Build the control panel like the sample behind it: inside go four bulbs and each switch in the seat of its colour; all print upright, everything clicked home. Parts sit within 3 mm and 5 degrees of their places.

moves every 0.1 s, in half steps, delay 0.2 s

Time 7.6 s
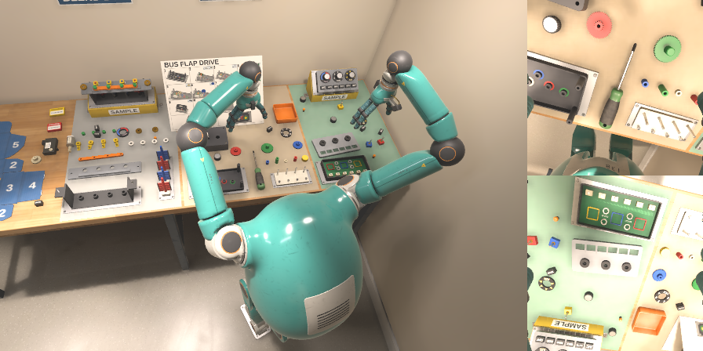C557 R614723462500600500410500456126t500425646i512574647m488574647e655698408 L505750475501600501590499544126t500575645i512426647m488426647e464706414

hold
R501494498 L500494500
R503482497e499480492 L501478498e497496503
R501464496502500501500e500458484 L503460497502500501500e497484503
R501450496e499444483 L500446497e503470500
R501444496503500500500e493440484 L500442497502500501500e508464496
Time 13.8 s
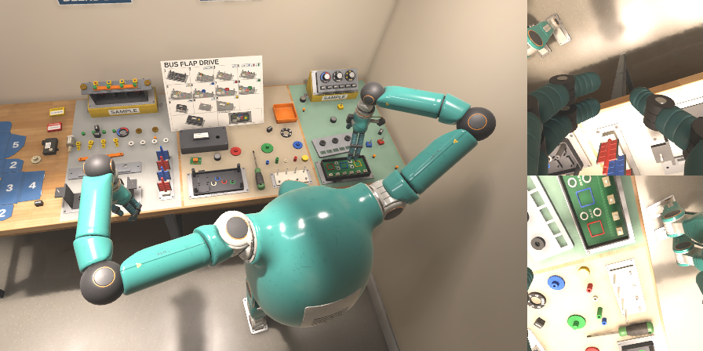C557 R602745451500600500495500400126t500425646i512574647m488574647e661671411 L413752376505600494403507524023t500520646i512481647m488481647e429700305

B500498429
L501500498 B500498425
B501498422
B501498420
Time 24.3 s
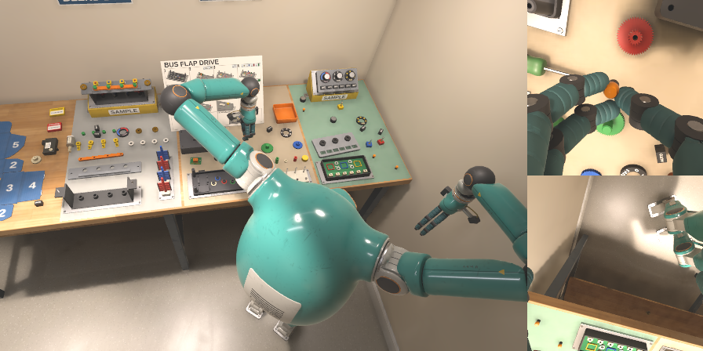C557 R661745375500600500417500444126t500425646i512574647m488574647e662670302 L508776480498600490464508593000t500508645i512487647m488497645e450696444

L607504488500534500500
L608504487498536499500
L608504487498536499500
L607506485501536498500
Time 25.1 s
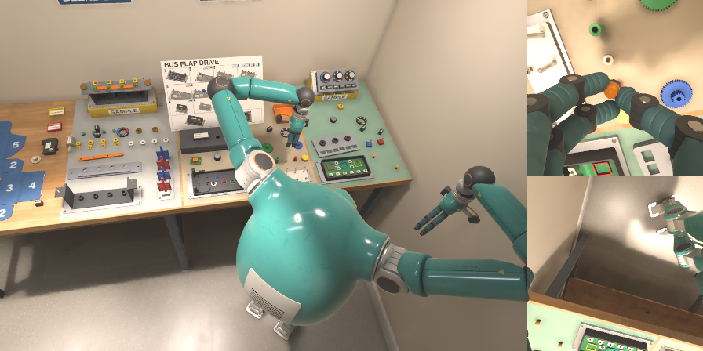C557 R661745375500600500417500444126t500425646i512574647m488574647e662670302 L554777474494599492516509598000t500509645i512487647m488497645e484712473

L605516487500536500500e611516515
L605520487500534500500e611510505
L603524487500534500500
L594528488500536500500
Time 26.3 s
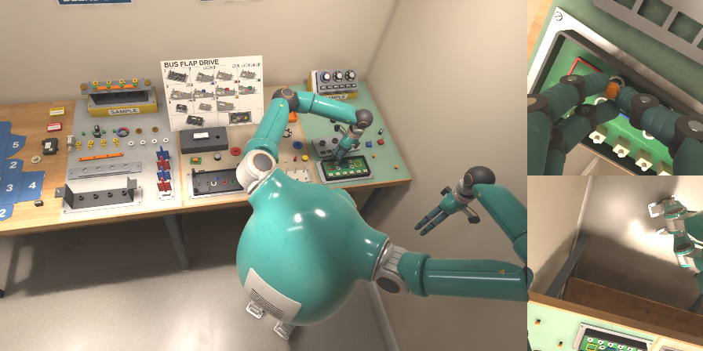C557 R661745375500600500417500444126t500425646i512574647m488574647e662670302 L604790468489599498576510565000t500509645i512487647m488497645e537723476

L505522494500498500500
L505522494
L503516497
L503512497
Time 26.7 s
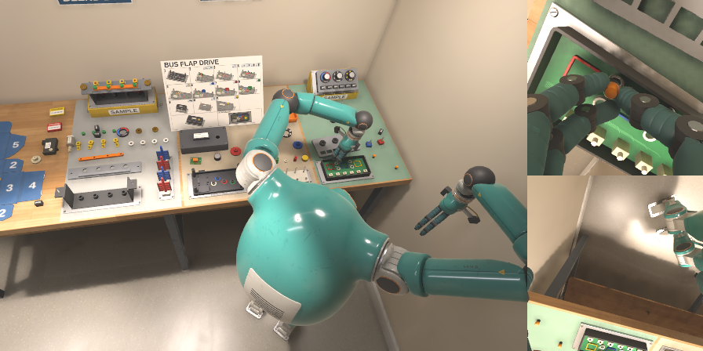C557 R661745375500600500417500444126t500425646i512574647m488574647e662670302 L605792467489599498575510565000t500509645i512487647m488497645e538724475

L503510497
L501510498
L501510498
hold
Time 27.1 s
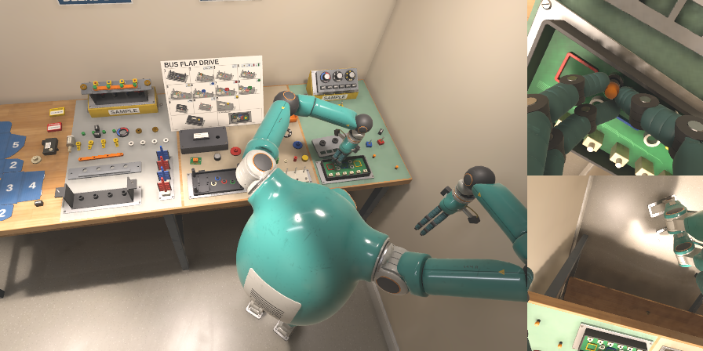C557 R661745375500600500417500444126t500425646i512574647m488574647e662670302 L606795466489599498575510565000t500509645i512487647m488497645e539726475

hold
Lt500496499i500508497
Lt500499500i500503499
Lt500501500i500499500m500499500
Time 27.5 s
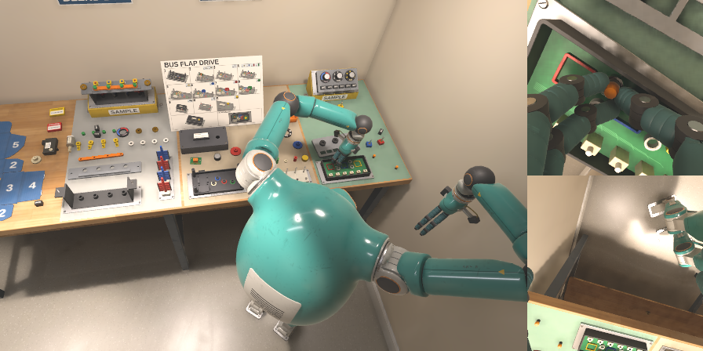C557 R660745375500600500417500444126t500425646i512574647m488574647e662670302 L606796466489599498575510566000t500508645i512487647m488497645e539726475

Lt500503500i500498500m500498500
Lt500504500i500497500m500496500
Lt500506500i500497499m500495500
Lt500509501i500496499m500492501
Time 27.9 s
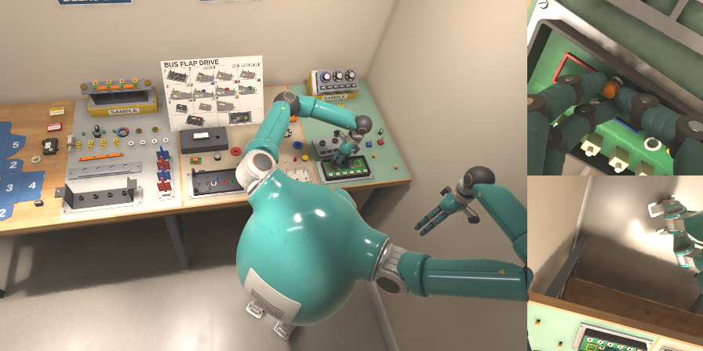C557 R660745375500600500417500444126t500425646i512574647m488574647e662670302 L606796466489599498575510566001t500508644i512485647m488496645e539726475

Lt500510502i500499500m500492502
L503498500t500510503i500502500m500492502
L500486500t500509503m500492502
L497472500503500497500m500496501
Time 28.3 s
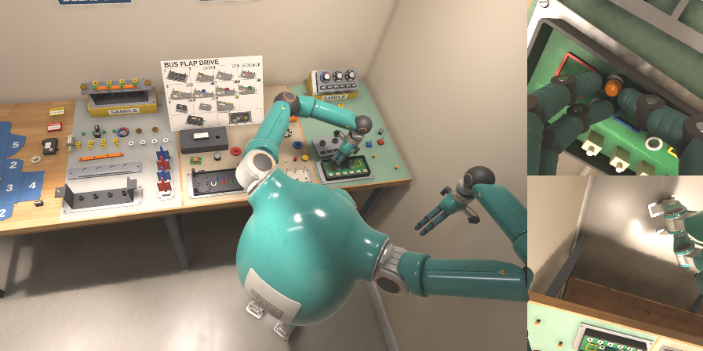C557 R660745375500600500417500444126t500425646i512574647m488574647e662670302 L606796466489599498575510566010t500513644i512482646m488491645e539726475

L488470498507500485500t500502501
L477480491514500475500t500497499
L469494487516500469500t500496499m500501500
L470504485516500469500
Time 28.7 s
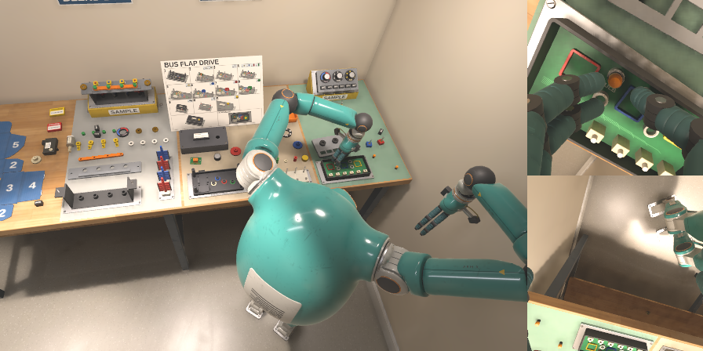C557 R661745375500600500417500444126t500425646i512574647m488574647e662670302 L605792466494600501575505566020t500521646i512484646m488484646e535724476

L482512490511500478500
L494518495t500499500
L498528499501500498500
L498534499
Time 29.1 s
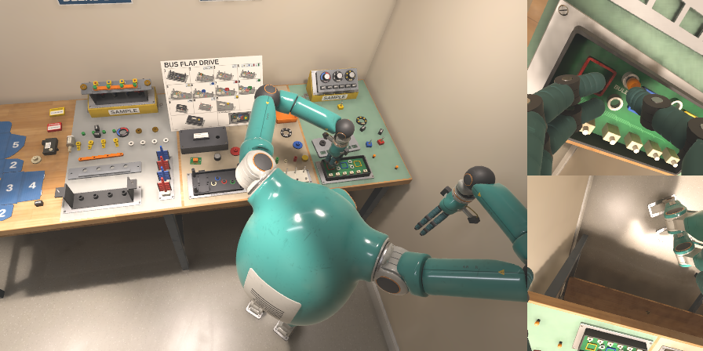C557 R660745375500600500417500444126t500425646i512574647m488574647e662670302 L600792464514598512574482565016t500517646i512484646m488485646e521723479

L497534500
L499532502
L503530505t500502502
L505528507t500503503
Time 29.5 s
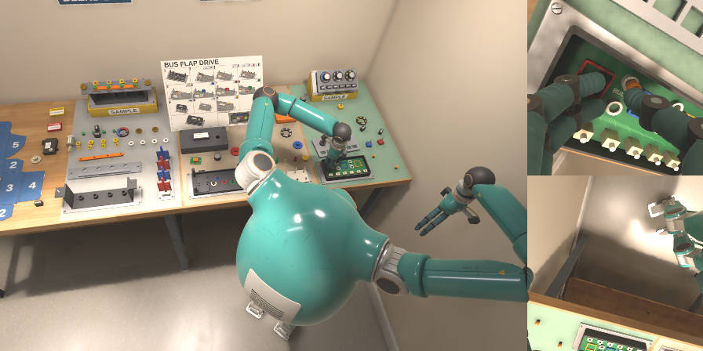C557 R660745375500600500417500444126t500425646i512574647m488574647e662670302 L600794464517597514573478564014t500515644i512484646m488485646e521725479

L502528504t500506504
Lt500509506
Lt500511506
Lt500512507
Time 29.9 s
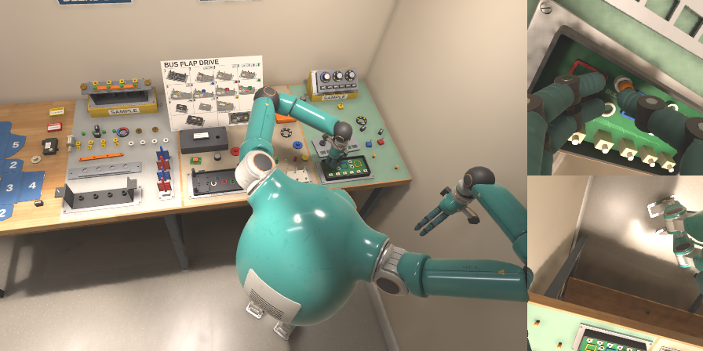C557 R660745375500600500417500444126t500425646i512574647m488574647e662670302 L602794465517598514573478564009t500510641i512484646m488485646e521725479

Lt500514507
L491520495t500515507
L486508491t500516507
L491492492t500515506
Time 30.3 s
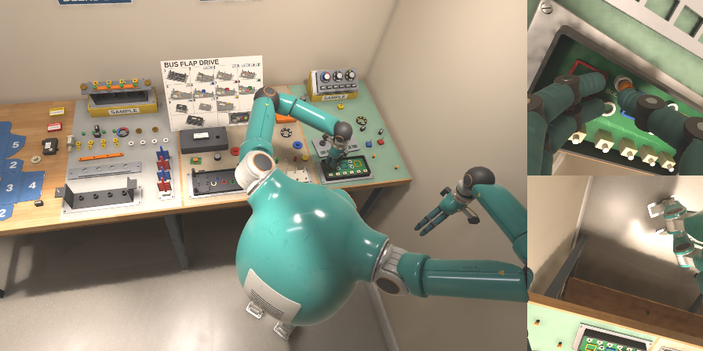C557 R660745375500600500417500444126t500425646i512574647m488574647e662670302 L601794465517598514573478564010t500511643i512484646m488485646e521725479

L500474503496500505500t500516504i500496500m500496500e506476500
L520456517494496510500t500507501
L537450531489492517500t500496497
L550466543486490520500t500491496
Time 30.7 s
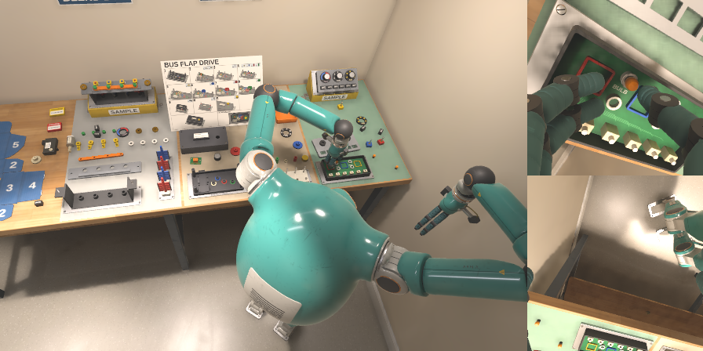C557 R661745375500600500417500444126t500425646i512574647m488574647e663671302 L600790464514598512574481565029t500529649i512483646m488483646e521723479

L556484548486488520500
L549496541486488520500
L535498533487490518500
L517500517492494512500
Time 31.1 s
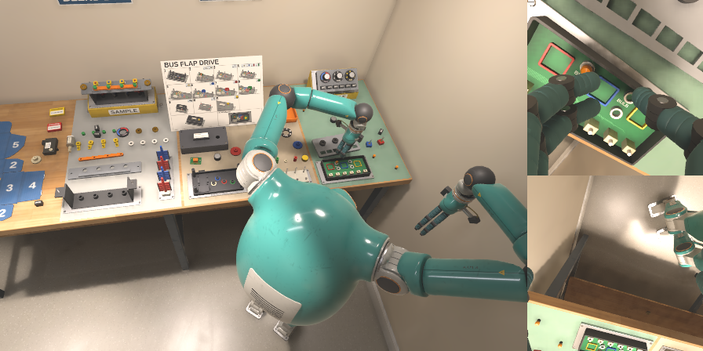C557 R661745375500600500417500444126t500425646i512574647m488574647e662671302 L611783473500600502569499572024t500522646i512480646m488481646e534719476

L506502505
hold
hold
hold
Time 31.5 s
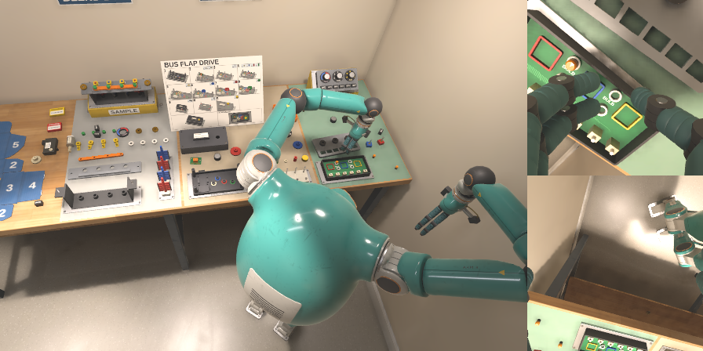C557 R661745375500600500417500444126t500425646i512574647m488574647e662671302 L614783476492600497567507574024t500521646i512480646m488481646e544720473

hold
hold
L499504502
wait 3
B503501495
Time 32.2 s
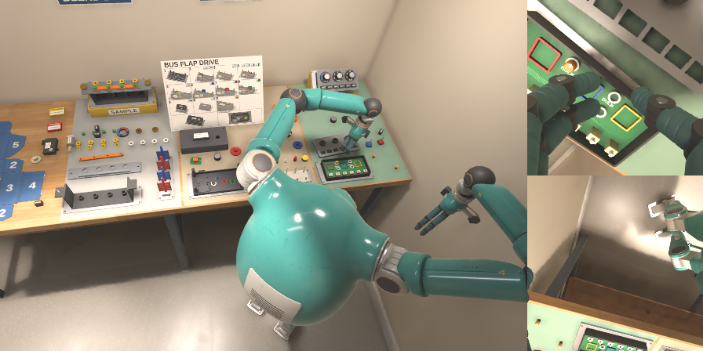C557 R661745375500600500417500444126t500425646i512574647m488574647e662671302 L614783476493600497567507574024t500521646i512480646m488481646e544720473

B511502481
B521504463
B528505450
B531505446
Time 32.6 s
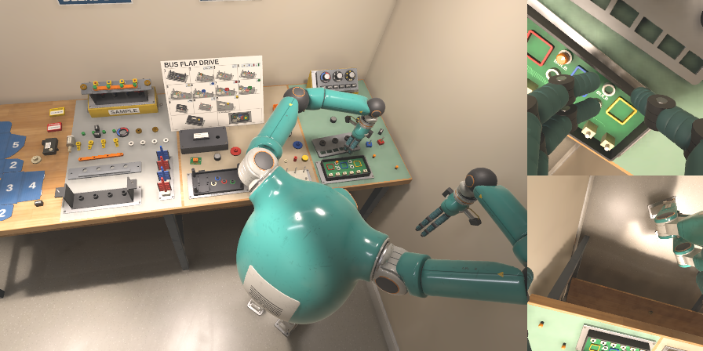C557 R662745373500600500415500447126t500425646i512574647m488574647e662671301 L619783476493600498569506572024t500521646i512480646m488481646e547720475

B528504452
B519503466
B508501485
hold
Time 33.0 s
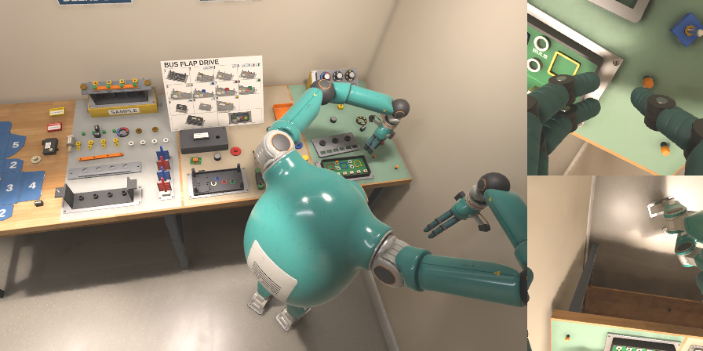C557 R670745370500600500408500460126t500425646i512574647m488574647e658671297 L642784478492600499579507561024t500521646i512480646m488481646e571720486

hold
hold
hold
hold
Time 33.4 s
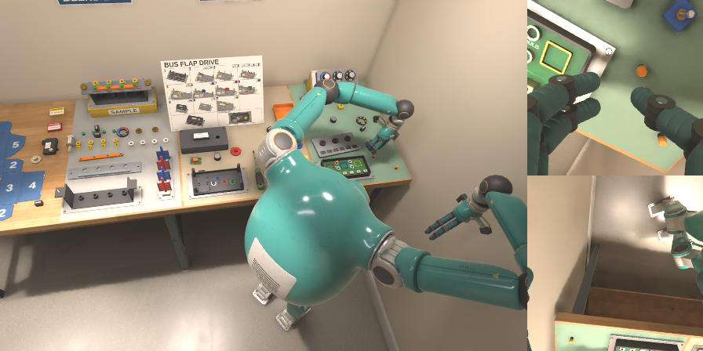C557 R669745368500600500408500462126t500425646i512574647m488574647e657671297 L644783477492600499580507560024t500521646i512480646m488481646e575720488

hold
hold
hold
hold
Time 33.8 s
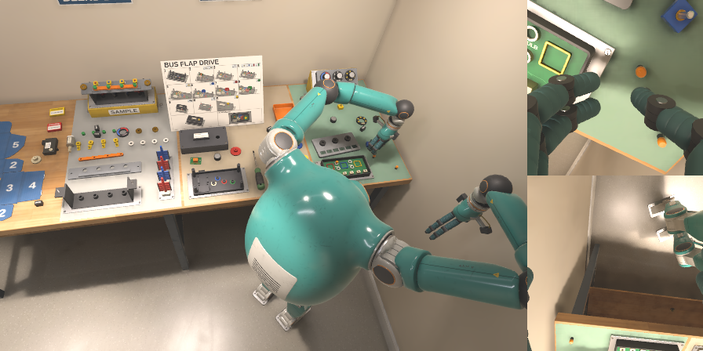C557 R670745369500600500408500462126t500425646i512574647m488574647e657671297 L644784477492600499580507560024t500521646i512480646m488481646e575720488

L512514508500496500500
L525528514500492500500
L530534515500490500500
L527530515500490500500
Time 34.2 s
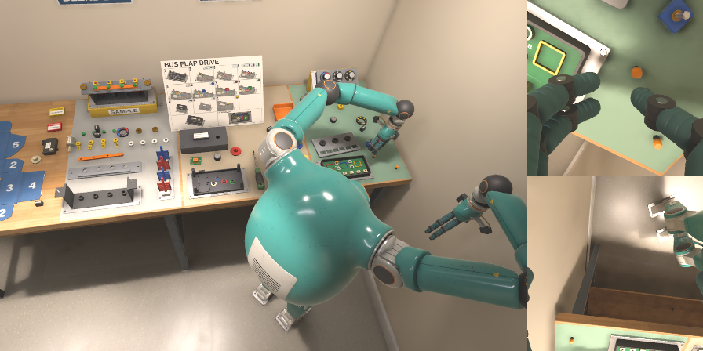C557 R670745369500600500408500462126t500425646i512574647m488574647e657671297 L646785478492600499579507561024t500521646i512480646m488481646e575721487

L516518509
hold
L500500500501500498500
hold
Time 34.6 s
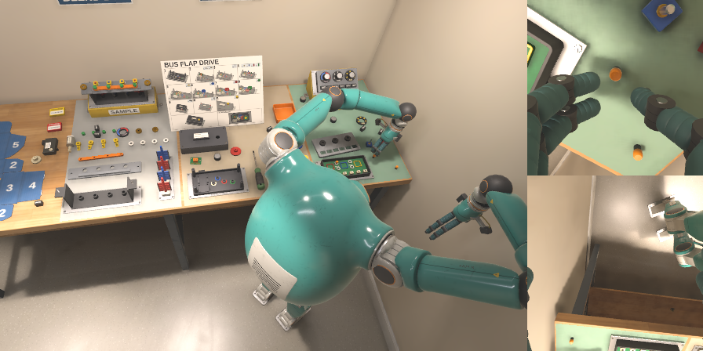C557 R670745369500600500408500462126t500425646i512574647m488574647e657671297 L650790480492600498575507565024t500521646i512480646m488481646e581724483

R500500500
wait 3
L500498500
hold
hold
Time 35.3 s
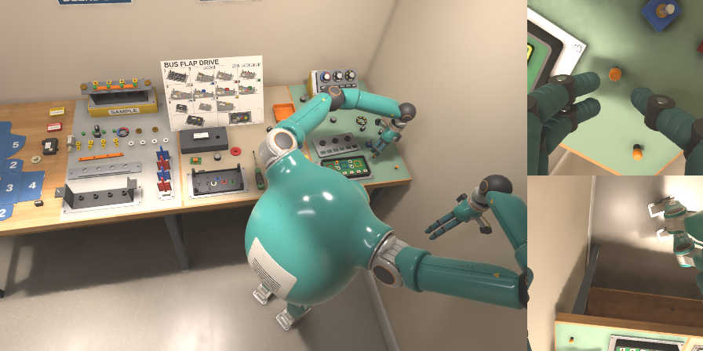C557 R670745369500600500408500462126t500425646i512574647m488574647e657671297 L650790480493600498575507565024t500521646i512480646m488481646e580724484

hold
L500520497
L498540496
L498548496
L501538498
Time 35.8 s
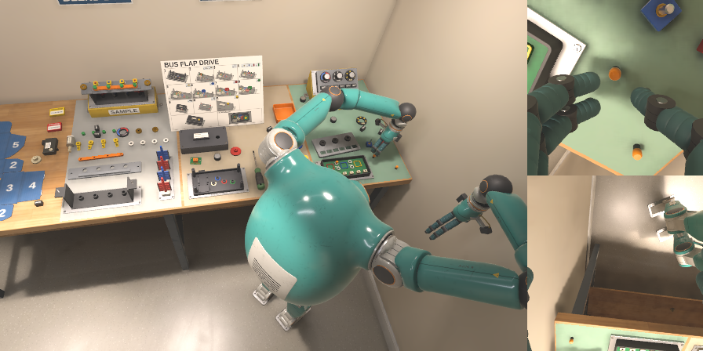C557 R670745369500600500408500462126t500425646i512574647m488574647e657671297 L650792480493600499575507565024t500521646i512480646m488481646e580725484

L500524500
hold
hold
Lt500496500i500504500m500504500
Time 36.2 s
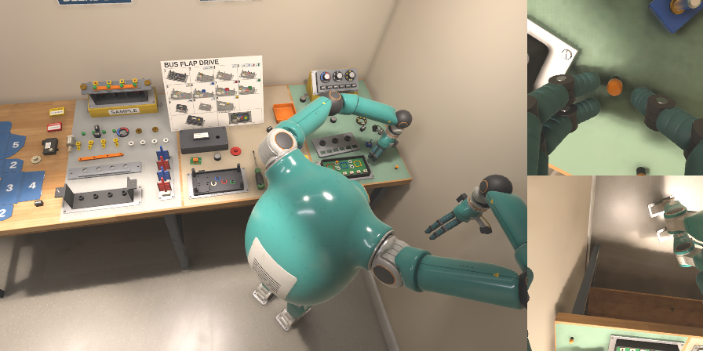C557 R670745369500600500408500462126t500425646i512574647m488574647e657671297 L650800480492600498575507565024t500521646i512480646m488481646e581729483

Lt500495500i500505500m500505500
Lt500495500
Lt500495500i500505500m500505500
Lt500495500i500505500m500505500
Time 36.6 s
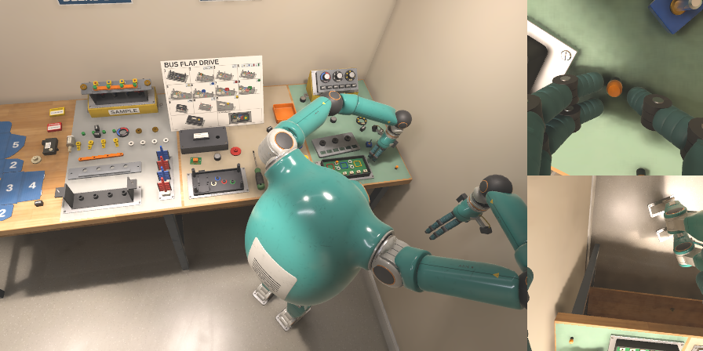C557 R670745369500600500408500462126t500425646i512574647m488574647e657671297 L650800480493600499575507565016t500517646i512484646m488484647e581729483

Lt500495500i500505500m500505500
Lt500495500i500505500m500505500
Lt500499500i500500499m500505500
Lt500501500m500505500
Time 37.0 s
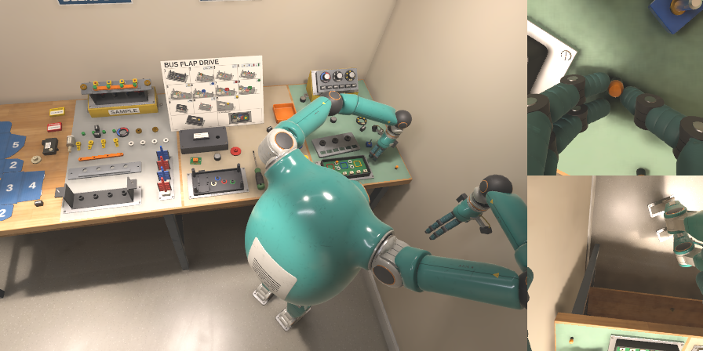C557 R670745369500600500408500462126t500425646i512574647m488574647e657671297 L650800480493600498575507565007t500512646i512488647m488490647e581729483

Lt500497499i500503499m500501500
Lt500493498i500506499m500502499
Lt500490496i500508498m500503497
Lt500491496i500509497m500504497
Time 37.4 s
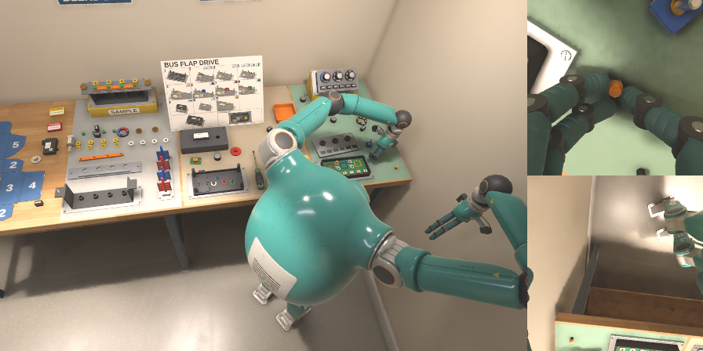C557 R670745369500600500408500462126t500425646i512574647m488574647e657671297 L650800480492600499575507565004t500512646i512488647m488494647e581729483

Li500510496
Li500511496
Lm500501500
hold
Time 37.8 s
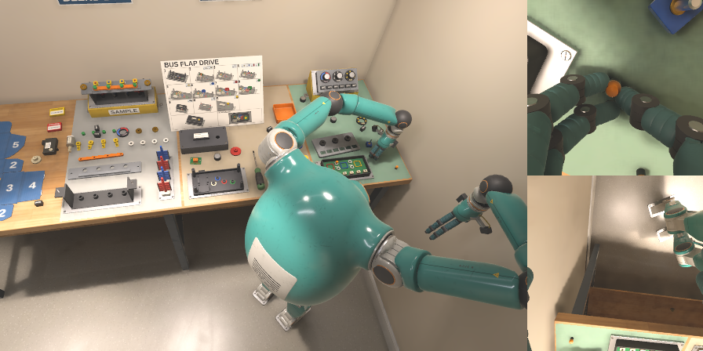C557 R670745369500600500408500462126t500425646i512574647m488574647e657671297 L650800480493600499575507565000t500509645i512488647m488497644e581729483

L500498500
L500486500
L500472500
L500454500
L496442499
L474438491499500502500
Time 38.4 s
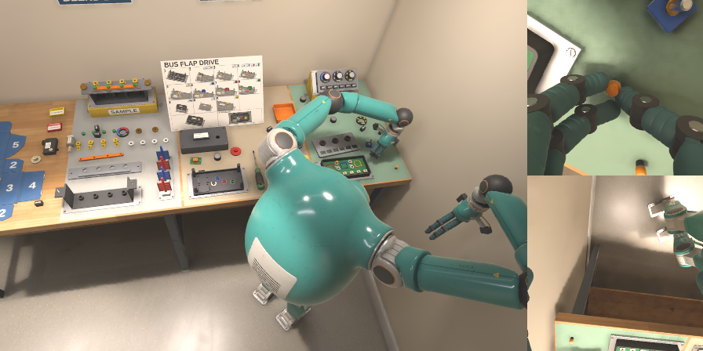C557 R670745369500600500408500462126t500425646i512574647m488574647e657671297 L650796480493600499575507565000t500509645i512488647m488497644e580728483

L448442484
L420464477499500502500
L405490472499500504500
L407514471
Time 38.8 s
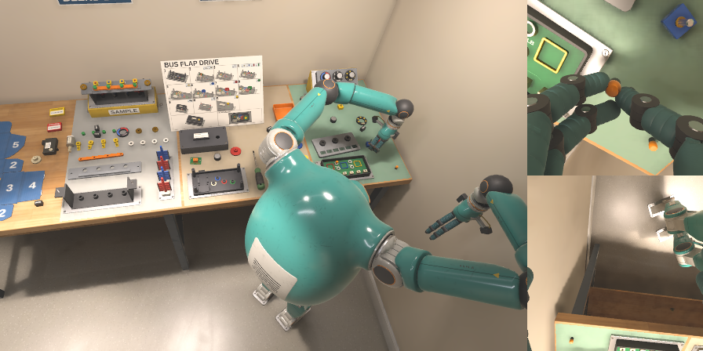C557 R670745369500600500408500462126t500425646i512574647m488574647e657671297 L642783477493600498575507565000t500509645i512488647m488497644e575721488

L421526475
L440530481499498504500
L459526486
L480516493
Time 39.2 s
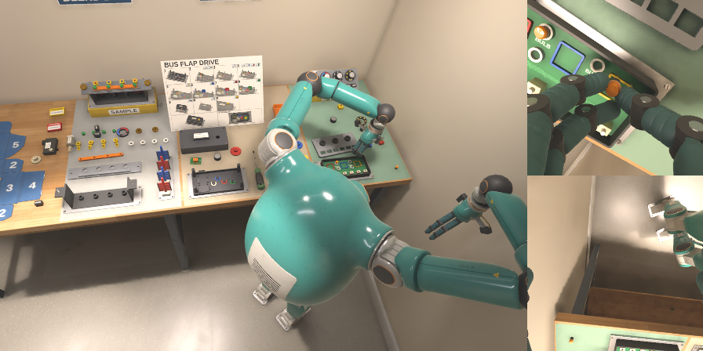C557 R670745369500600500408500462126t500425646i512574647m488574647e657671297 L624786472491600498575508566000t500509645i512488647m488497644e560720496

hold
hold
L503514497
L504526495500502500500
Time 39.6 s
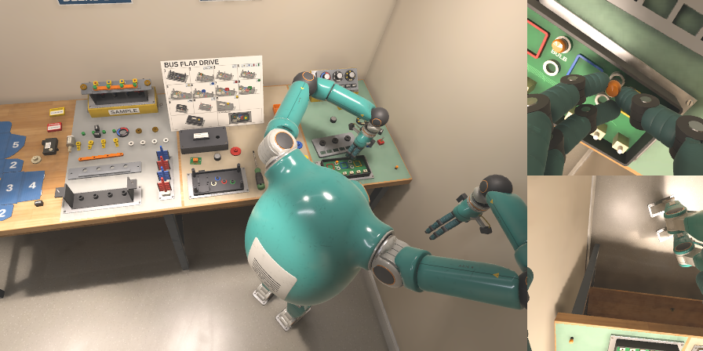C557 R670745369500600500408500462126t500425646i512574647m488574647e657671297 L620789470489599498574509566000t500509645i512488647m488497644e556721497

L504526495
L504518495
L504512495
L503510497
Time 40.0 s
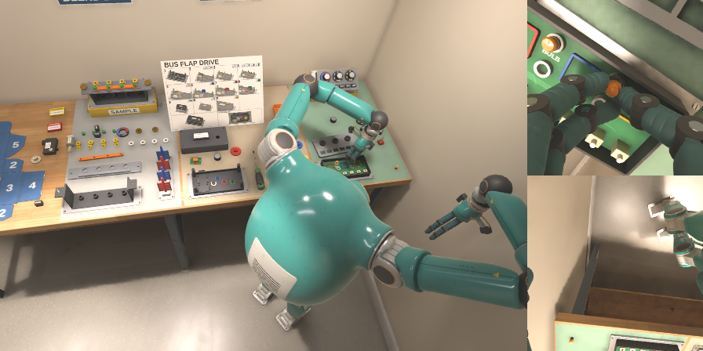C557 R670745369500600500408500462126t500425646i512574647m488574647e657671297 L620793470489599498575509566000t500509645i512488647m488497644e558724497

L503510497
L501510498
hold
Lt500494498i500512495
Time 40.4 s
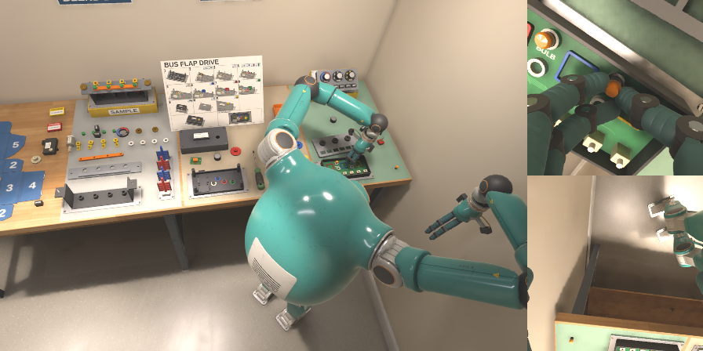C557 R670745369500600500408500462126t500425646i512574647m488574647e657671297 L621796469489599498575509566000t500509645i512488647m488497644e559725496

Lt500497499i500510496m500499500
Lt500499500i500508497m500497501
Li500506498m500498501
Lt500499500i500502499m500501500
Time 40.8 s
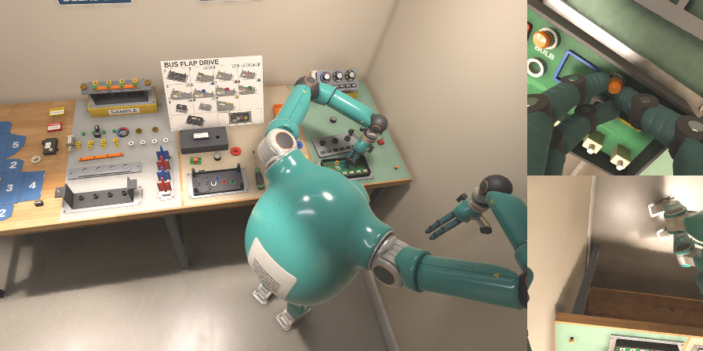C557 R670745369500600500408500462126t500425646i512574647m488574647e657671297 L621796469489599498575509566000t500509645i512488647m488497644e559725496

Lt500501500i500499500m500501500
Lt500502500i500498500m500499500
Lt500504500i500497500m500497500
Lt500505500i500497499m500495499
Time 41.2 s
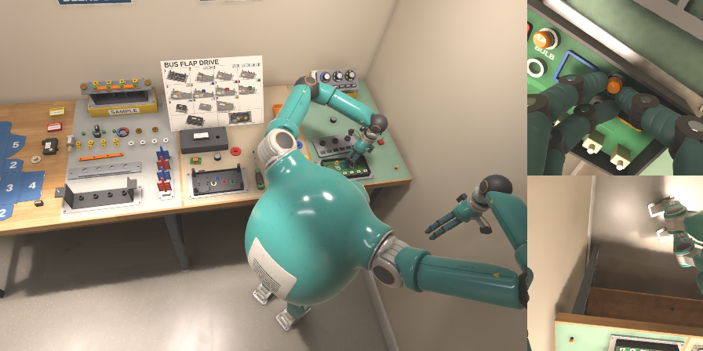C557 R670745369500600500408500462126t500425646i512574647m488574647e657671297 L621796469489599498575509565000t500509645i512486648m488496645e559725496

Lt500508501i500497499m500492501
Lt500509501i500500499m500492501
Lt500508501i500501500m500494502
Lt500507501m500496501
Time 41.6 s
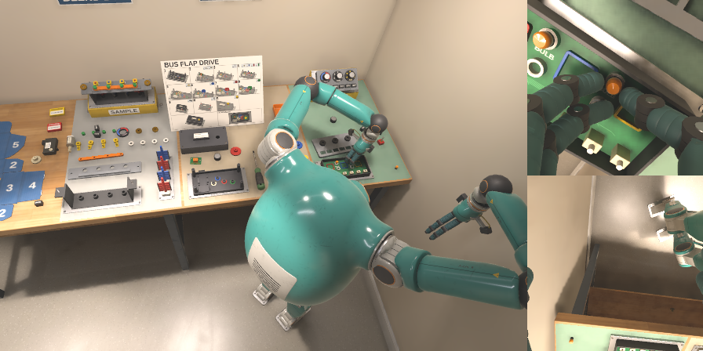C557 R670745369500600500408500462126t500425646i512574647m488574647e657671297 L621796469489599498575509566010t500513644i512483647m488490645e559725496

L500500500t500506502
L502486501m500498501
L500474500500500497500
L488472495507500485500t500499500
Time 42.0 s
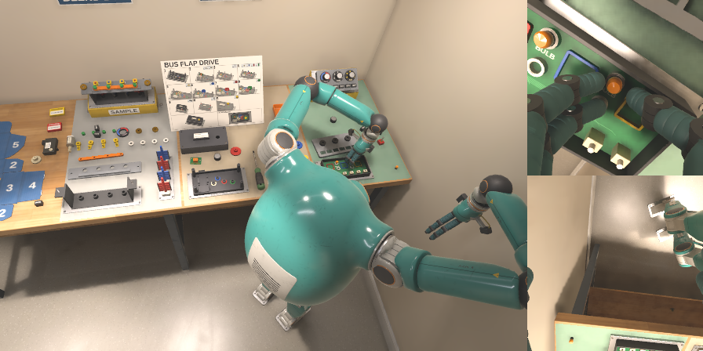C557 R670745369500600500408500462126t500425646i512574647m488574647e657671297 L621796469489599498575509566017t500519645i512484647m488485646e559725496

L475482489515500473500t500496500
L469494487517500467500t500496499
L471504488516500469500
L481512492511500481500
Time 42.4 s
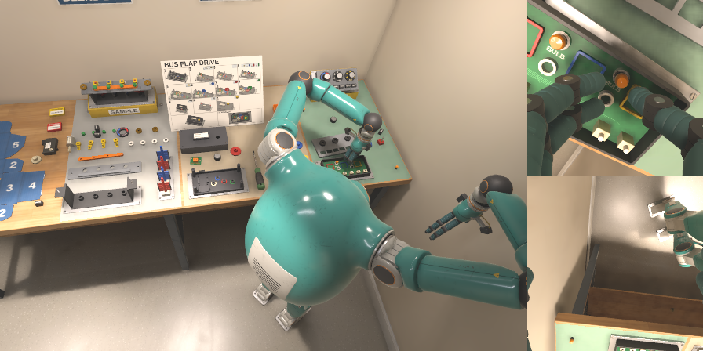C557 R670745369500600500408500462126t500425646i512574647m488574647e657671297 L618791468503600505575494566017t500519646i512484647m488484647e553722498

L494518495504500493500
L500528497
L498538499
L497536500
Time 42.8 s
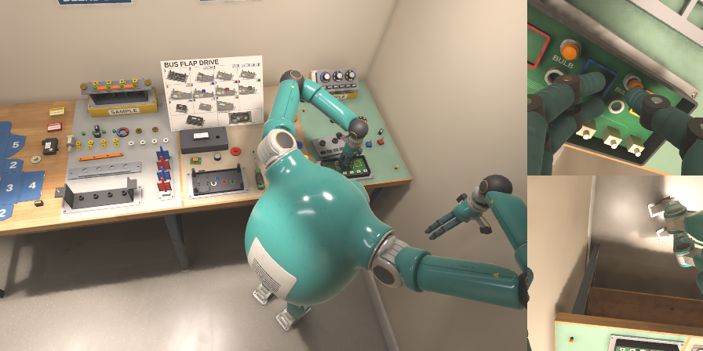C557 R670745369500600500408500462126t500425646i512574647m488574647e657671297 L615793466516598512574480565015t500517645i512484647m488484647e545723500

L497534503t500501502
L502532507
L504530508t500503504e508508499
L500530506t500505505
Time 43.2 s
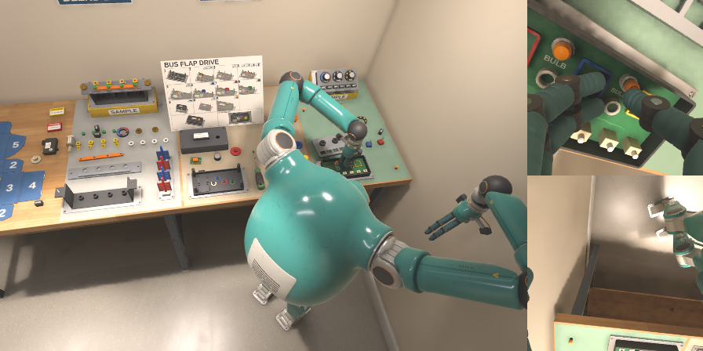C557 R669745368500600500408500462126t500425646i512574647m488574647e657670297 L616794467518597514573477564013t500514642i512484647m488484647e545724500

Lt500508507
Lt500511507
Lt500513508
Lt500514507
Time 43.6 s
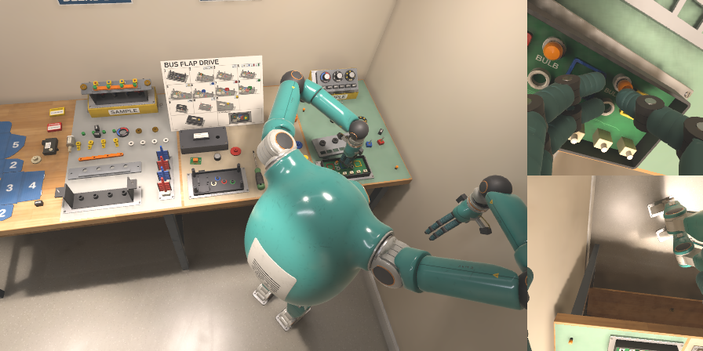C557 R669745368500600500408500462126t500425646i512574647m488574647e657670297 L617794468518597514573478564008t500509642i512484647m488484647e546723500

L490524497t500515507
L485514493t500516507
L488496495t500515506
L497478500497504503500t500515504i500497500m500497500
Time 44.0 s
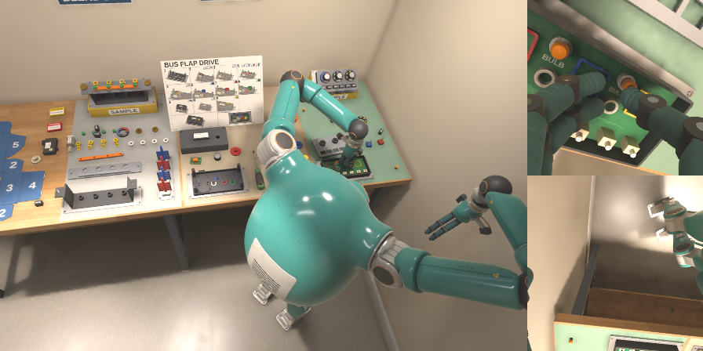C557 R669745368500600500408500462126t500425646i512574647m488574647e657670297 L616794467517598513573478565013t500514645i512484647m488484647e546723500

L506464502497516503500t500510501i500496500m500496500
L509460502497530503500t500497497
L520470501498540506500t500492496
L536480501498548506500t500492496
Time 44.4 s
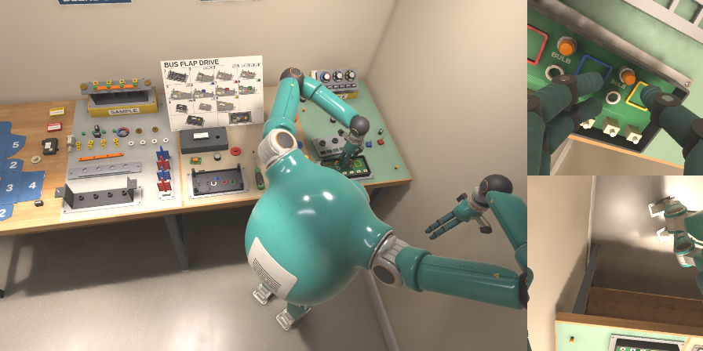C557 R670745369500600500408500462126t500425646i512574647m488574647e657671297 L616788466516598511579481558031t500530650i512482647m488482647e545720500

L546490502498556506500
L550496503499560504500t500498499
L551500501499566504500
L550502500500570506500e546500486
